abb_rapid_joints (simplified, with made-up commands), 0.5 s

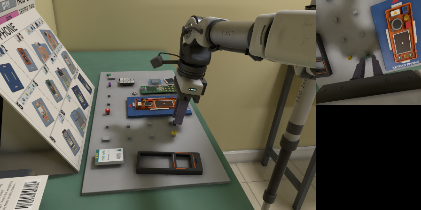R joints -64 107 85 144 86 77 -77, 561 -50 33, 17 -1 -98, -6 -100 0, 20. Torso joints 525. Camera 702 520 381, -13 -87 -47, -99 14 3
MoveAbsJ [-64.4,106.7,85.2,143.8,86.1,76.8,-77.5], v10, fine, tool0;
g_MoveTo 20.3;
Set_torso [525.3];

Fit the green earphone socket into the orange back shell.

MoveAbsJ [-64.0,106.4,86.6,143.7,87.3,76.4,-77.7], v20, fine, tool0;
g_MoveTo 8.3;
